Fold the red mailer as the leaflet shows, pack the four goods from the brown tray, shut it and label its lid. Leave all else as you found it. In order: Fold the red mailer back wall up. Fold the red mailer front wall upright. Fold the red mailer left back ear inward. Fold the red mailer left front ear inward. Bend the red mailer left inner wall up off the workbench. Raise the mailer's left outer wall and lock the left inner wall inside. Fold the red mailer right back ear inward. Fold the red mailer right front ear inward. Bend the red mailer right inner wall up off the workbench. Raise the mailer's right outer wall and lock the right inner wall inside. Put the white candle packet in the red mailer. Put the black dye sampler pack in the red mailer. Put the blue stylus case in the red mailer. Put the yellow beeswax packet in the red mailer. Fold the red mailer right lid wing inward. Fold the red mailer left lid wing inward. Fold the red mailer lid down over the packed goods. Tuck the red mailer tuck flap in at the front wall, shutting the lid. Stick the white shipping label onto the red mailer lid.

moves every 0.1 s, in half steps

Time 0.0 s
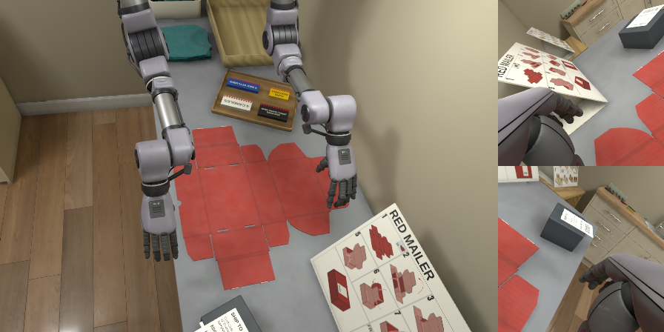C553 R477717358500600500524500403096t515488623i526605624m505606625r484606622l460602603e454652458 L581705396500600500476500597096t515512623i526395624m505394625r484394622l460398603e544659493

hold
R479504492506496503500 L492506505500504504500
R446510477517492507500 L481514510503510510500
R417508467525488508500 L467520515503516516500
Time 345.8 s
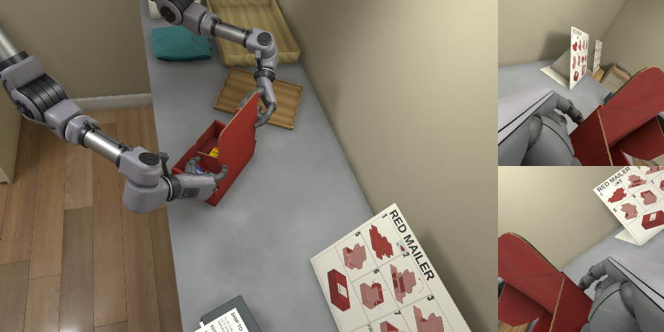C553 R499697400523540588595510470037t515511624i524582626m505544574r489540566l473538559e399661411 L525697447438540433424491565037t515489624i524417626m505456575r489460566l473462560e462662525

R475516514488500477500 L475514512488500479500
R475518514488500477500 L475518514486500477500
R477518514488500477500 L477520514486500477500t500501500
R479520512488500475500t500503500i500496500 L479520512486500475500i500502500
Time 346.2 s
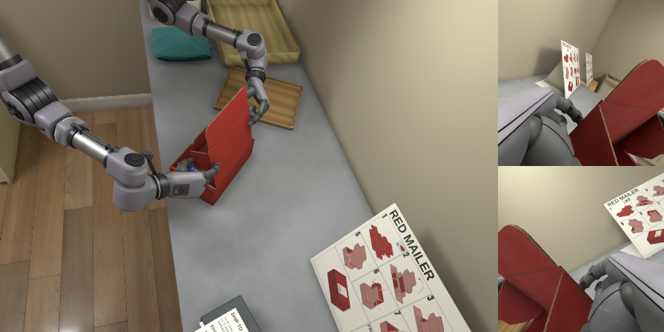C553 R495700402530544585595493470037t515511624i524584626m505544574r489540566l473538559e391666414 L521700449444543429424507565038t515489624i524417626m505456575r489460566l473462560e456666531

R481522510488500477500t500509499i499490499m500500498r500500498l500500499 L481520510488500477500t500499500i500502500
R487514507493500487500t501514498i499485498m500500497r500500497l500500497 L486514505493500487500t500494500i499506500m500500498r500500499l500500499
Rt501510499i499489499m500500497r500500497 Lt500488499i499511499m500500497r500500497l500500497
Rt500507499i499492499m500500497r500500497 Lt501487499i499512499m500500497
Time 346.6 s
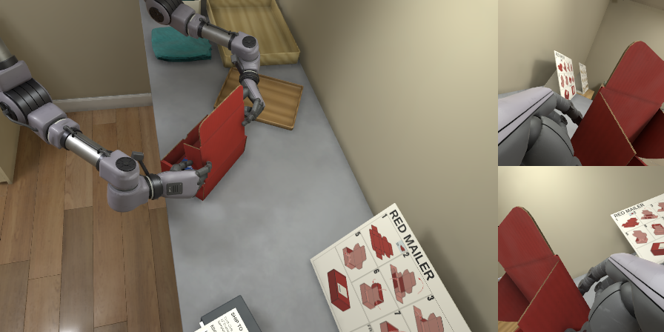C553 R492704404536545582593478471023t515520623i523574625m505544572r489540564l473538557e387668415 L518704451450545426426522564034t515487624i524419626m505456574r489460566l473462559e453668534

Rt500503500i500496500m500500497r500500497l500500498 Lt501494499i500505499m500500497r500500497l500500497
Ri500498500m500500497r500500497l500500498 Lt501495500i500506500m500500497r500500497l500500498
Rt500501501m500500497r500501498 Lt500498500i500504500m500500497r500500497l500500498
Rt500500501m500500499l500501499 Lt500499500i500503500m500500497r500500497l500499498
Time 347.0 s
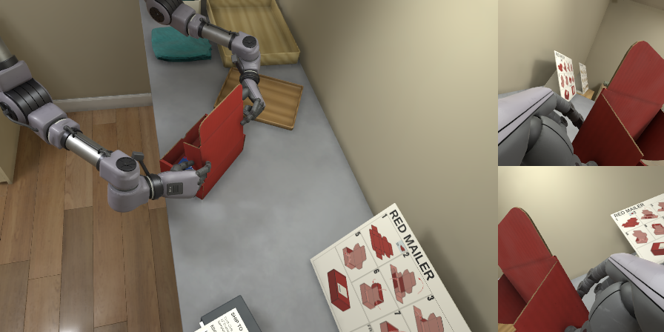C553 R492704404535545582593479471019t515523623i523570625m505544568r489540560l473538555e387668415 L518704451450545426426522564022t515478624i523426625m505456570r489460562l473462555e453668534

Ri500500501m500500501r500501501l500500501 Lt500499500r500499499l500499499
Rm500500503r500500502l500500502 Li500501500m500500501r500499501l500499501
Ri500499500m500500503r500500503 Lt500501500l500500502
R500500502t500489500i501510500l500500502 Lm500500503r500500502
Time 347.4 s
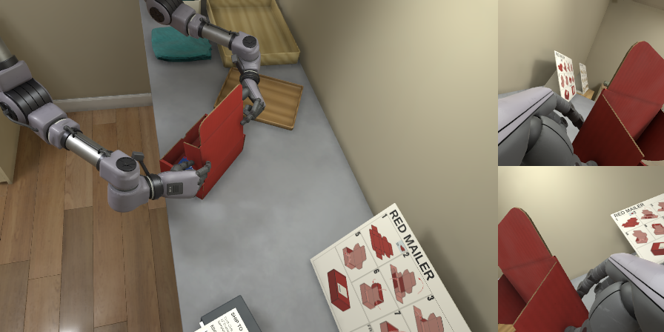C553 R492704404535545582593479471019t515523624i523570626m505544570r489541561l473538556e387668415 L518703451450545426426522564022t515478624i523426626m505456569r488459561l473461555e453668534

Rt500501500i500498500m500500502r500500502 Li500501500r500501502l500501502
R500498500505500506500t500491500i501509500r500499502 L500500502503500508500m500500502r500501502
R500496496512502519500t500499500i500501500m500500504r500499504l500499503 L504496502510500521500m500500502r500500502
R499492492517502529500t500494500i500506500 L510492503517500529500i500501500l500500501
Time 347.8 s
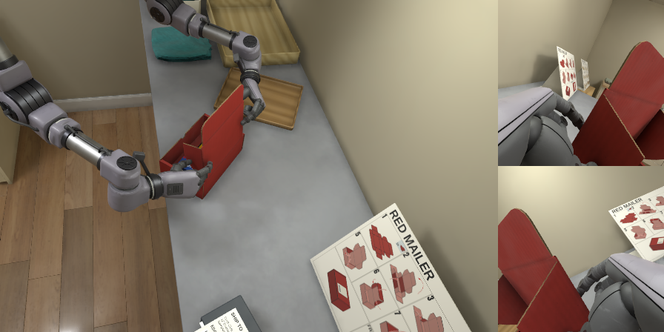C553 R492703404533544584594486470029t515516624i523578626m505544572r489540564l473538558e388668415 L518703451446544428425514564023t515479624i523426626m505456571r489460563l473462557e454667533

R499490490517502533500t500493500i500505500 L512490503519502530500r500500501
R499488490517502533500t500492500 L512486503519502532500
R501484490517502531500t500496500 L512484503519502532500t500509501i501492500
R501478488510500519500t501500500 L512478503512502519500t500503501i500499500m500500502r500500502l500500502
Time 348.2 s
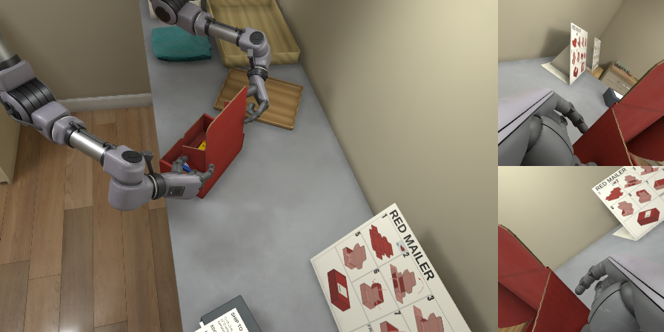C553 R491700402524539589594513469039t514509624i524582626m505544574r489540566l473537560e391666414 L520700452435539435426486565025t515481624i523425626m505456572r489460564l473462558e459664530

R503470488500498500500 L512470503500504498500t500505501i500497500
R501468492490498483500 L510470501488504481500t500505500i500496500
R502476496484496473500t500501500 L506474499484504473500
R502480498481496470500 L502480500483504469500
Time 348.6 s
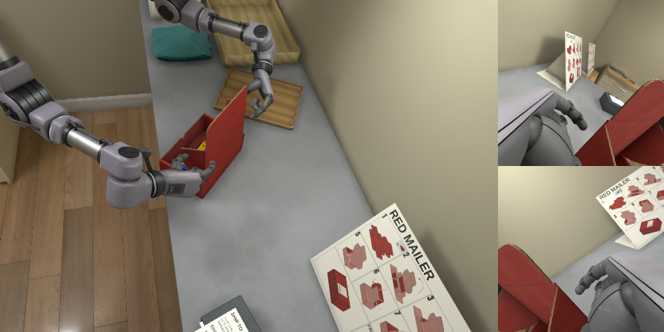C553 R492695400525541588595507469037t515510624i524582626m505544574r489540566l473537560e390666412 L523695452436541435427494568033t515487625i523421626m505456574r489460566l473462560e461664531

R504480498481496468500 L502480500481504468500
R502482500483496467500 L504482498481504468500i500499500
R502484500483496467500 L504484498481502468500
R504484498481498468500 L502484498481502468500
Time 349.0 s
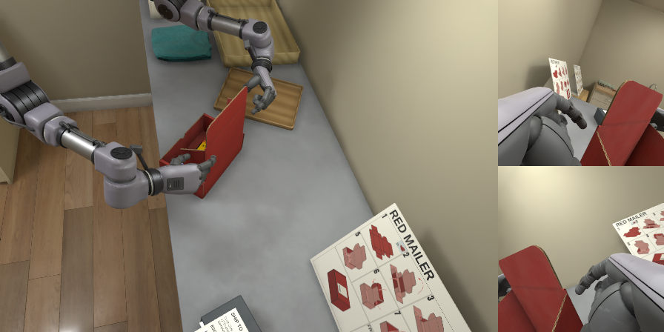C553 R493691400534547582594476474037t515511624i524582626m505544574r489540566l473537560e387667412 L524690452446547430431524568037t515489625i524418626m505456574r489460566l473462560e460664534

R504484500481498468500 L502486498481504468500
R504486502481496468500 L504486496483504467500
R506488499479496470500 L504484496483504467500
R506488499479496470500 L502486496483504467500
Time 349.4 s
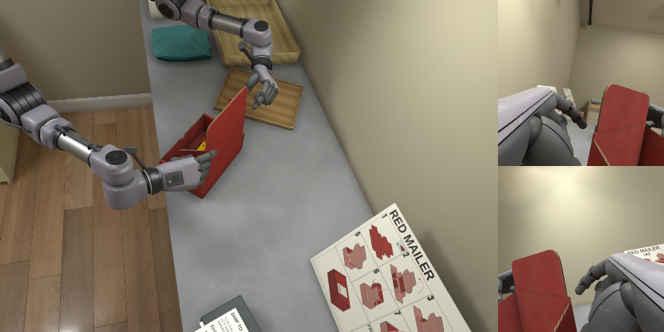C553 R494687399544549575585451482037t515511624i524582626m505544574r489540566l473537560e386667411 L525687451456549425442549565037t515489625i524418626m505456574r489460566l473462560e460664535

R506486501481496470500 L502488496483504467500
R506488499481496470500 L502490496483502467500
R506488499479498470500 L502490496483502467500
R506490501481500468500 L501490494483502467500
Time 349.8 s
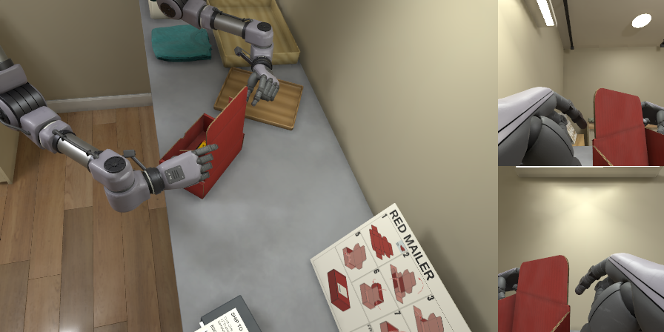C553 R496685399554549568572431493037t515511624i524582626m505544574r489540566l473537560e387666409 L525685450467549419459570559037t515489625i524418626m505456574r489460566l473462560e462663536

R506492503485502467500 L501490494481498470500
R503496508492504477500 L495494492484496479500
R495500516499504486500 L483502493489496493500
R494504519 L481502494494498501500
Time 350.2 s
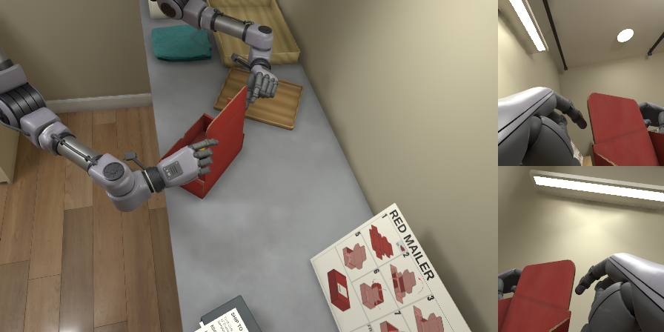C553 R497683400564543564558419497037t514511624i524582626m505544574r489540566l473537560e386666409 L525683448476544413469581550038t514490624i524418626m505456574r489460566l473462560e461664536

R497502512
L493502495t502499500
Lt503499500
Rt502501500
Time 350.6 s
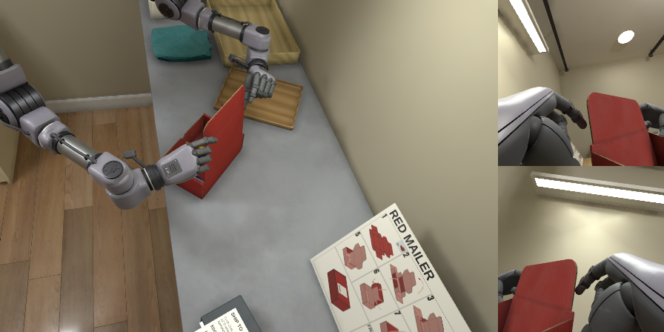C553 R496683402564543564558418497038t514510624i524582626m505544574r489540566l473537560e385667410 L524683448476543413469582549038t513490624i524418626m505456574r489460566l473462560e460664536

Lt504499500
R497504506502500498500 L492504499496500500500
R487508511501500494500t502502501 L484506503494500499500
R481512516499502490500 L476510506492498497500
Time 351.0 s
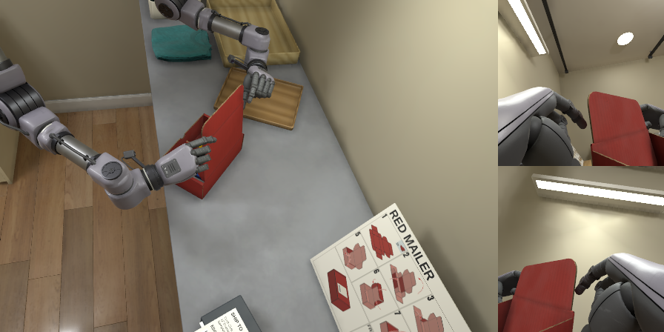C553 R495684402565542564556417497038t514510624i524582626m505544574r489540566l473537560e384668411 L523684449477542412470583547038t514490624i524418626m505456574r489460566l473462560e459665537

R479512516499502490500 L474512506492498495500t504499501
R479510516499502490500t502502500 L475512508491498493500t503498501
R481512514499500490500 L479512510491498493500
R481514514499500490500 L479516510492500495500
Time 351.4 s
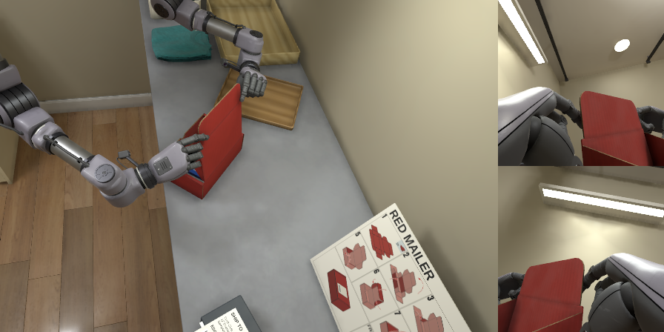C553 R491686405569538562550414498036t515511625i524583626m505544574r489540566l473537560e380670412 L518686450480538410474587542037t517489625i524418626m505456574r489460566l473462560e455667539

R483516512497502488500t502500500i500499500 L481514508491500493500
R483516512497500488500t501499500 L481516508491500493500t500501500
R483518512497500490500 L481518508493500493500
R489514509499500492500 L486514505495500494500t499501500
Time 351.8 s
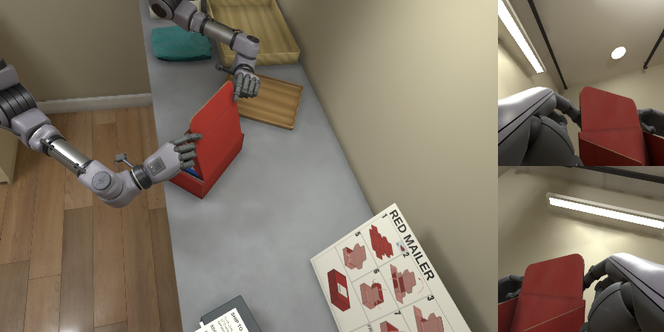C553 R487689407572533561542409500036t516512625i524583626m505544574r489540566l473537560e378670413 L514689453483533407479591536036t517488625i524418626m505456574r489460566l473462560e454668540

R495508507500500496500t500499500i500498500 Lt498501499
L500500500
Rt499499500
Ri500498500 Lt499500500
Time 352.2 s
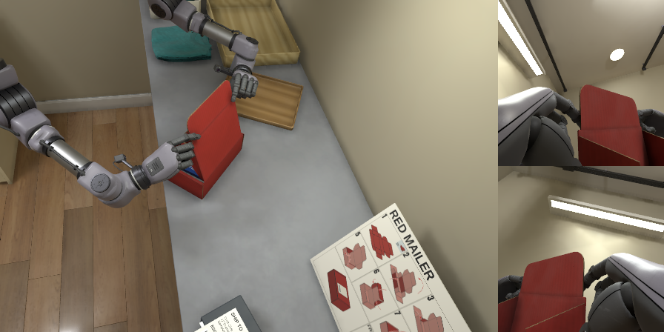C553 R487690408573532561541409500037t516511625i524583626m505544574r489540566l473537560e378671413 L513690453483533407480591536037t516490624i524418626m505456574r489460566l473462560e453668540

Ri500497500 Lt499500500
hold
R494506505500500498500 L494506503498498498500
R487516509499500494500t499499499 L485516507494496499500
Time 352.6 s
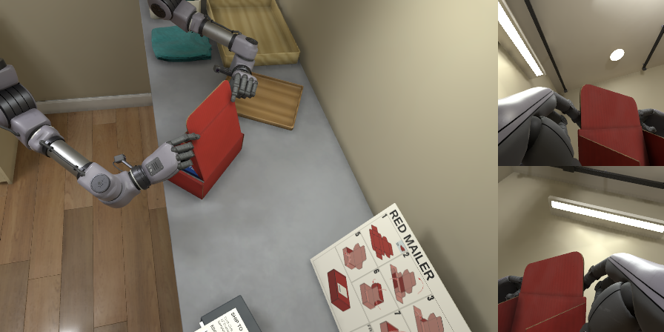C553 R486691408573531561540408500037t515511624i524582626m505544574r489540566l473537560e377671414 L512691453484532407481592534038t515490624i524418626m505456574r489460566l473462560e453668541

R481526514499498492500 L475524512492496499500
R479526514501498494500 L473526512494498499500
R481526512 L477526510t500499501
R483528512502500502500i500498499 L481528508500500502500
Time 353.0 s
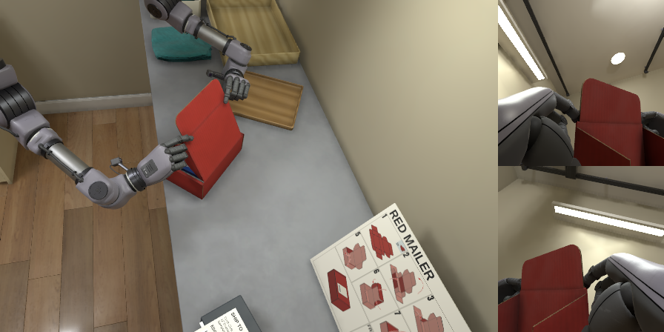C553 R482696411574529561537407500038t514510624i524582626m505544574r489540566l473537560e377671414 L507696456486529405480593531037t514489624i524418626m505456574r489460566l473462560e450669542

R483530512505500506500t500500501 L481530508503500506500
R483530510507500507500 L483530510505500510500t501500500
R485532507507500511500i500498500 L485532509507500511500
R487532507505498514500t501501500 L487530507509500511500
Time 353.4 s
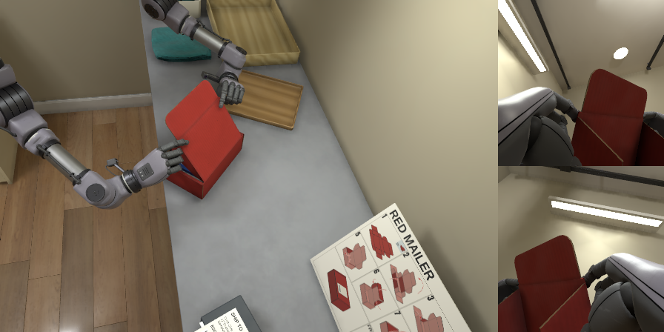C553 R478703413571531563543410495038t514510624i524582625m505544574r489540566l473537560e375672416 L504703458484531406474590535037t515489625i524417626m505456574r489460566l473462560e447670543

R488532505504498518500 L491530507511502513500i500501500
R490532503502496522500t501501500i500497501 L493532507517504513500
R494524501500496518500 L497524506515504511500
L498510502508502505500
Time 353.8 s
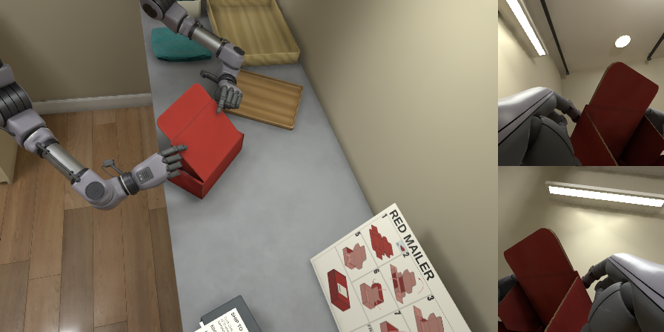C553 R477709414565539565554416495037t515511624i524583626m505544574r489540566l473537560e373672416 L502709459478539410467584544037t515489625i524417626m505456574r489460566l473462560e446671544

R498504500498500502500 Li500502500
hold
hold
hold
R498500500507496513500 L498502504507504511500
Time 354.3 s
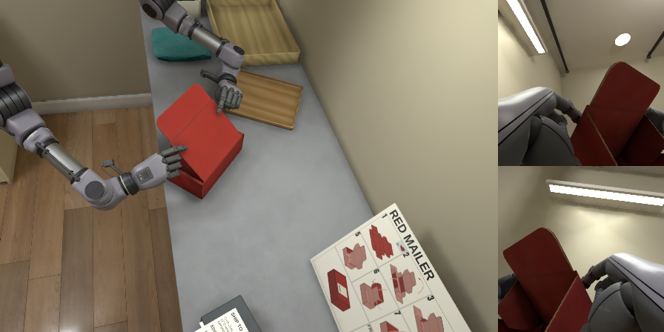C553 R476709414565539565555416496037t515511624i524583626m505544574r489540566l473537560e373673417 L502709459478540411468583545037t515489625i524418626m505456574r489460566l473462560e446671544

R494500501512492527500t501501500i500496499 L497502506516508523500t501500499
R492500499513490531500 L497500506521510528500i500501499
R492502499511490533500 L497502506521510528500
R492504499509490533500t500501500 L497502506522508524500
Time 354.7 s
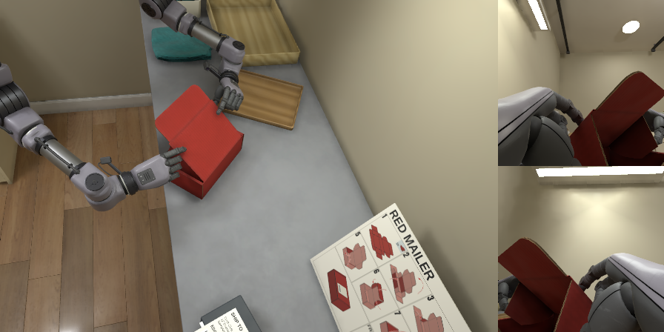C553 R475709414553545572570428493036t516511624i524582625m505544574r489540566l473537560e371673417 L501709461466545417458571556037t515489624i524418625m505456574r489460566l473462560e445671545

R492504501507490534500t499500500 L497504508524510522500t500500501
R492504503505490534500 L495504508526510522500
R492504501503490532500 L496504504526510520500i500501501
R492508501499490532500 L494506505528510518500
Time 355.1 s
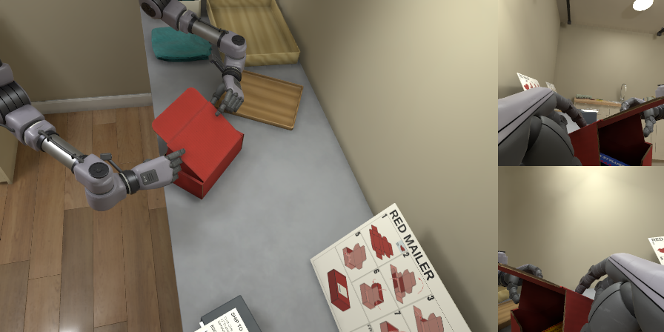C553 R472710414533553578587451497036t515511624i524581625m505544574r489540566l473537560e372673418 L500711463451553431452549572038t515490625i524418625m505456574r489460566l473462560e445671545

R494508501495490533500i500498501 L496508504531510513500i500502501
R494510499495488533500 L498510504531512511500
R494512499495488533500 L496512504529512513500
R496512500495492533500 L496512504529508513500
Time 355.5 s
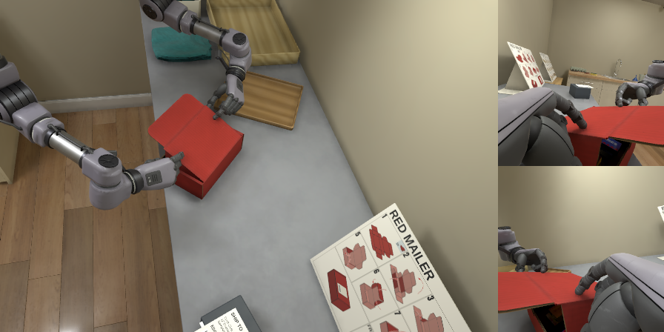C553 R470713414515560578596471504036t515511624i524581626m505544574r489540566l473537560e377672418 L499713464441561447454529584037t515490625i524419626m505456574r489460566l473462560e446671541

R494516503495498535500i500499500 L494514505531502515500
R494516505497504534500 L492516503531496515500
R495516507497508532500 L492516501529492513500
R495518507494512527500 L492518501525488510500i500500499
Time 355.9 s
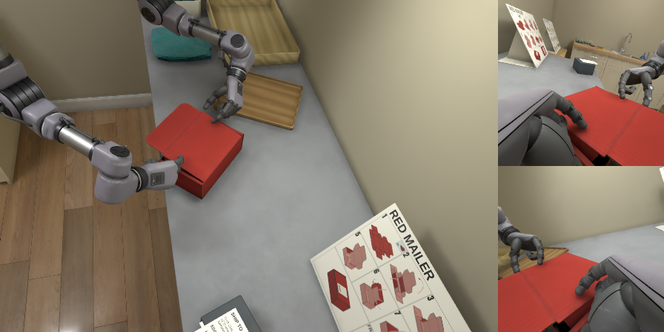C553 R468716415498564577600499504036t515511624i524581626m505544574r489540566l473537560e381672422 L497716466433564462451501587037t515490625i524419626m505456574r489460566l473462560e445671537

R495520508492512521500i500499499 L492520501520488504500
R494514505493508513500 L492514501512492501500
R496508502 L496506500506498499500i500499500
Ri500501500
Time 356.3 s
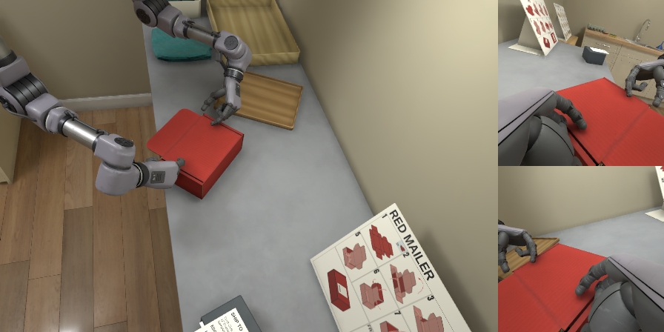C553 R468718416496566575600508497036t515511624i524581625m505544574r489540566l473537560e380673426 L496718465435566464446492584037t515489625i524420625m505456574r489460566l473462560e442673535

Li500498501
R496508500i500501501 L498508502i500497501
R506508495 L506508497
R515508489i500502501 L515508493i500496501
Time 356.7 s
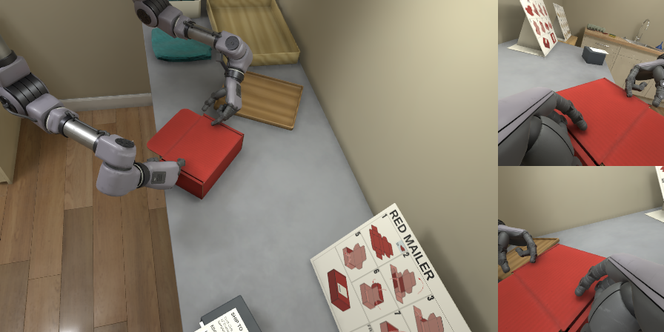C553 R469718415496566575600508498035t515511624i523579625m505544574r489540566l473537560e381673425 L497718465434566464446492584035t516489625i523422625m505456574r489460566l473462560e443672535

R521508486 L523508490
R523508484498500502500i500506500 L525508488i501492501
R523508484i501509501 L525508488i501490501
R523508484i501511501 L525508488i501488500
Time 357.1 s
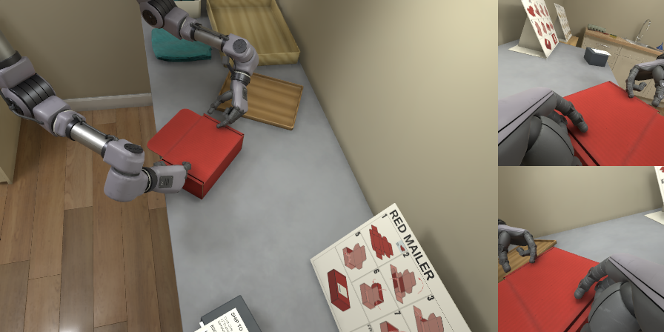C553 R474718412496566575600508498033t515511624i523575625m505544574r489540566l473537560e387670422 L503718462434566464446492584034t516489625i523424626m505456574r489460566l473462560e448670531

R525508484i501513501 L525508488i501487500
R523508486i501514500 L521508488i501487500
R513508491i501514500 L513508493i501487500
Ri501514500 Li501488500
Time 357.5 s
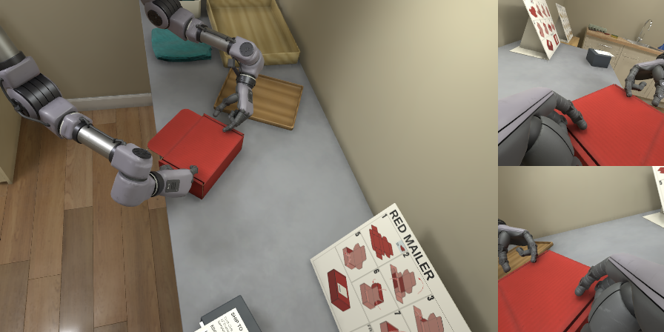C553 R478718410496566575600508498035t515511624i523580625m505544574r489540566l473537560e392667419 L506718460434566464446492584036t516489625i523420626m505456574r489460566l473462560e453668528

Ri501512500 Li501488500
Ri501512500
R498506500498500500500t500499500i501513500 Lt499501500i501487500
R495492508495496488500t500496500i501517499 L500508500503506490500t500505500i502483499
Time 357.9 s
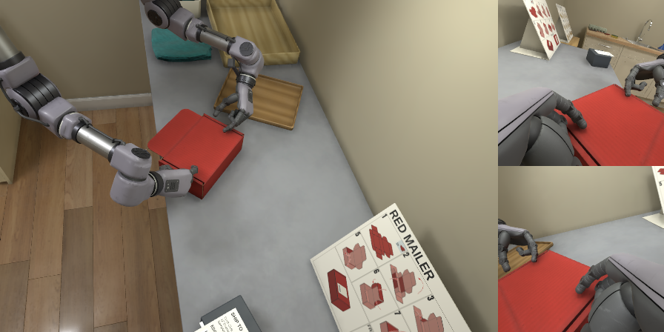C553 R478718410497567574600506499040t515511624i524588626m505544574r489540566l473537560e392668419 L507718460435567464447493584038t515490625i524417626m505456574r489460566l473462560e453668528

R489476517492492477500t500492500i502518498 L500506498506514479500t500508500i502479498
R488466523489490469500t500490500i500506499 L500506496506516475500t500510500i502477496
R486468523489490467500t500489500i500501501 L499506494504516476500t500511500i502479495
R487470529491490469500t500489500i500500501 L500502496504516476500t500511499i502484495
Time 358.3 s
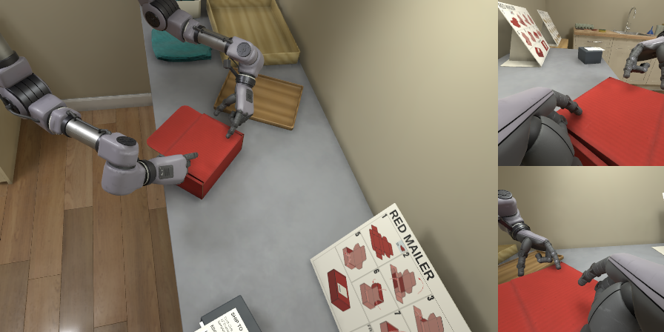C553 R476712415508572569598484506057t515499624i525599625m505544574r489540566l473537560e384672424 L507719460445579473456500590064t515502625i526390622m505456574r489460566l473462560e452668525

R487474531493490468500t500489499i500504500 L500500498502514478500t500511499i501488495
R485476535493490466500t501491498i501506499 L500500496500514478500t500508498i500495497
R483478538493492466500 L499502494500516476500t500505499i500502501
R484480544493492466500 L499502494500516476500i499508504
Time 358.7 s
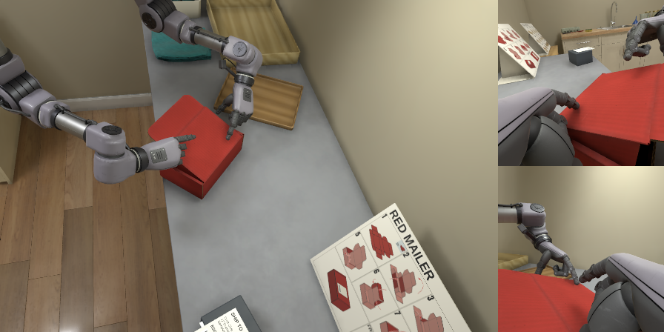C553 R473707422520573565592463514070t515489623i526605624m505544574r489540566l473537560e375675430 L508719459456587478466506594078t515512623i527382618m505456574r489460566l473462560e449669524

R484482548493494466500t500499500 L499502494500514478500i499512505
R483484554493494464500 L499504492500514478500i498514506
R481488554493494464500 L497506492500514480500i498515506
R482492550495496466500 L497508494500514480500i498516505
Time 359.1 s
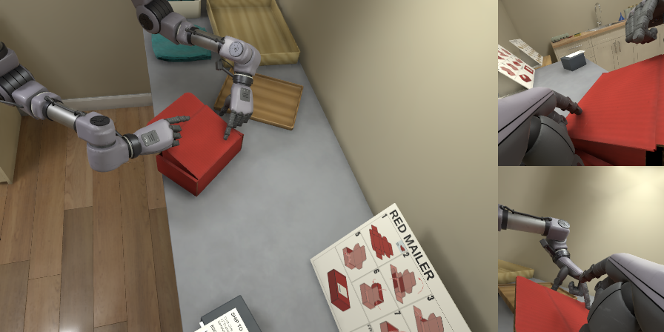C553 R470703433537570561577440522076t515483621i526605624m505544574r489540566l473537560e368677438 L509719457470594481478513597073t515512623i526393624m505456574r489460566l473462560e447669522

R486496549497496466500t501505502 L497512494500514478500i498515504
R490498547499498466500t501507502 L497514492500514478500i498514503
R492500543499500466500t500508503 L495516492500514478500i499512503
R496500541499500466500t500509503 L495518494500512478500
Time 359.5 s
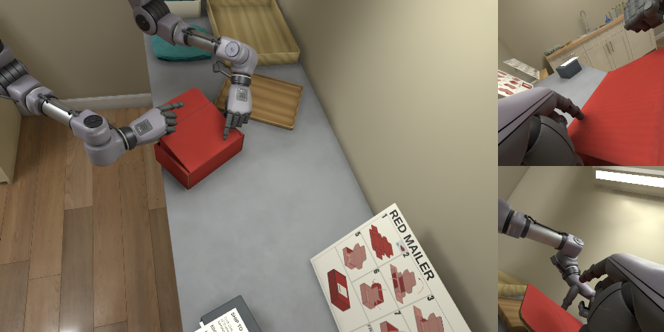C553 R468702443553560560559423524075t516484622i526605624m505544574r489540566l473537560e361677445 L510719455486597479491520597068t515512623i525402626m505456574r489460566l473462560e445670521

R498502540501500466500t499509503 L495520494498512478500
R501502538501500466500t499510503 L495522492498512478500
R501502534501502470500 L495522492498510480500
R502500520502500482500t499508502 L493522495501506488500
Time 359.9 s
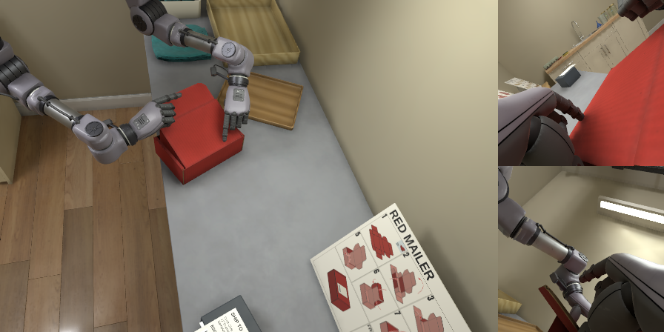C553 R468702450566546559540412524069t515490624i526605624m505544574r489540566l473537560e360677448 L512719453499596473501527596069t515514622i525403627m505456574r489460566l473462560e442671522

hold
Rt500503501 Lt501498501
R500502500t500501500
Rt500499500 Lt501497501
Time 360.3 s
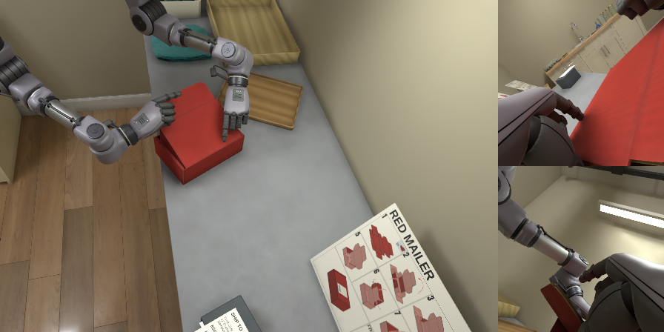C553 R468702451566545560539411524067t515492624i526605624m505544574r489540566l473537560e360677448 L512719453500596473502527596070t515514622i525403626m505456574r489460566l473462560e442671522

Lt501496501
R500500500t500498499 L492518501
Lt501497501
Rt500500499 Li499506501
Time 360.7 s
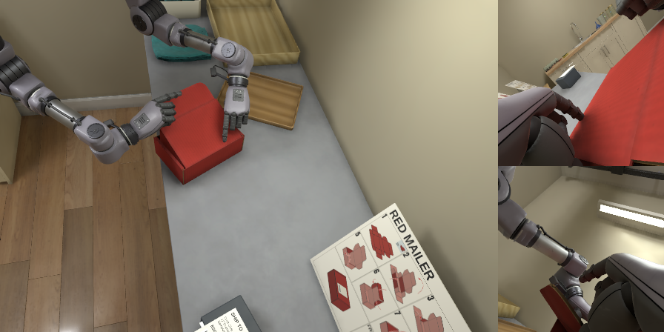C553 R468702451566545560539411523069t515490623i526605624m505544574r489540566l473537560e361677448 L512719453500596473502527596068t515512623i525402626m505456574r489460566l473462560e442671522

Rt500499499
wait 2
Rt500501500
Rt500503501 Li499507502
Li499508502
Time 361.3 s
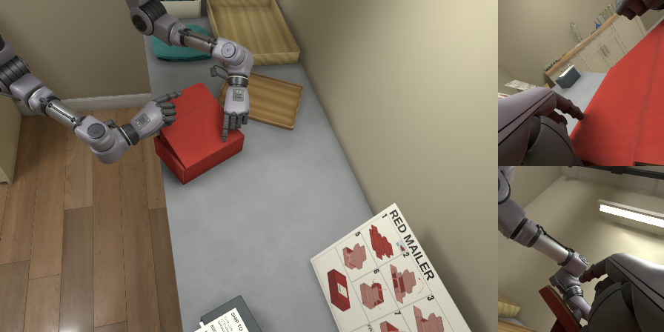C553 R468702451566545560539411523069t515490623i526605624m505544574r489540566l473537560e361677448 L512719453500596473502527596068t515512623i525402626m505456574r489460566l473462560e442671522

Lt502498501
Li499508501
Li500507501
Li499506501
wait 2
Li499507502
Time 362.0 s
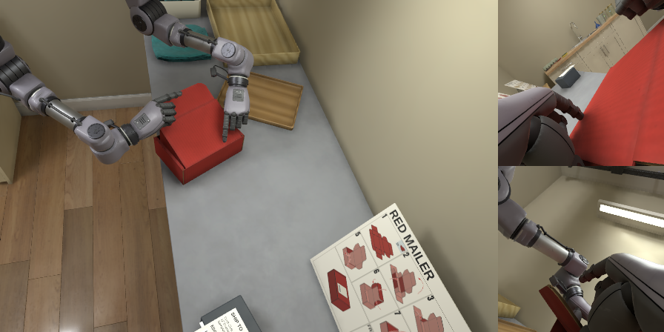C553 R469702451566545560539411523068t516491623i526605624m505544574r489540566l473537560e361677448 L512719453500596473502527596069t515513623i525401626m505456574r489460566l473462560e442671522

hold
Li499508502
Li499508501
Lt501497501i499507501
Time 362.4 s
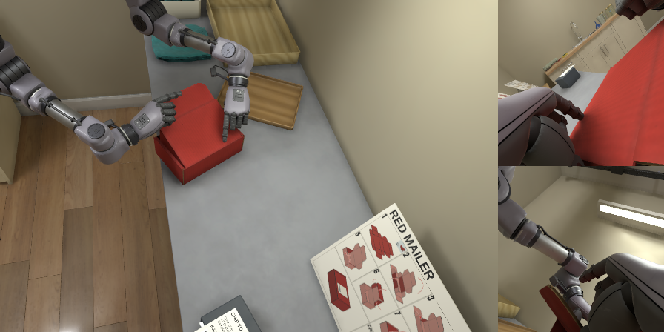C553 R469702451566545560539411523067t516492623i526605624m505544574r489540566l473537560e361677448 L512719453500596473502527596069t515512623i525401626m505456574r489460566l473462560e442671522

Li499506501
Li499506501
hold
hold
hold
Li499508502
hold
Li499509502
hold
hold
hold
hold
hold
hold
Lt501497501
hold
Lt501496501
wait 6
Lt501496501
hold
hold
Lt501497500
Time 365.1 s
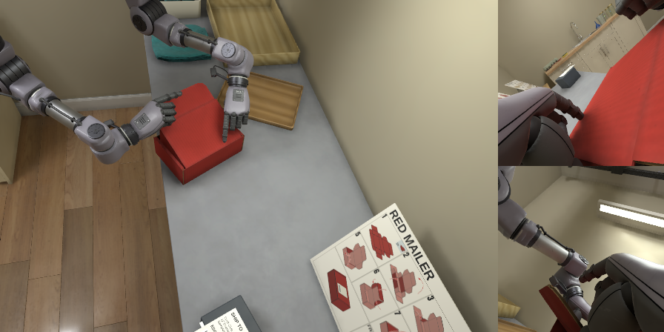C553 R469702451566545560539411523067t516492623i526605624m505544574r489540566l473537560e361677448 L512719453500596473502527596067t515511623i525401626m505456574r489460566l473462560e442671522

Lt502497500
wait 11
Lt503498501
hold
hold
hold
R480502496500504500500 L496516500506506501500
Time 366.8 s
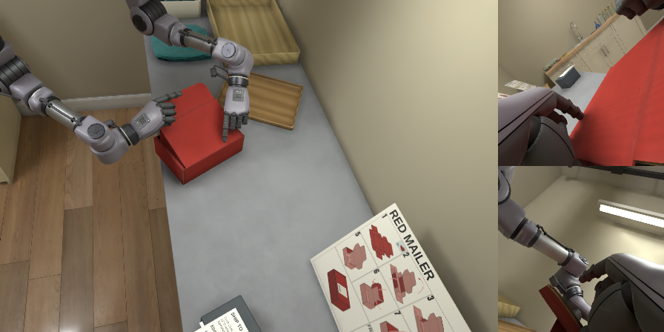C553 R469702451566545560539411523067t516492623i526605624m505544574r489540566l473537560e361677448 L512719453500596473502527596067t515511623i525401626m505456574r489460566l473462560e442671522

R463504493500506500500 L500516500506514501500
R455504494500508500500t500499500 L502516502506516501500
R457502494500510500500t500498499 L504514502506516499500t500498500
R453496496500512500500t500497500 L504514502506514499500t498501500
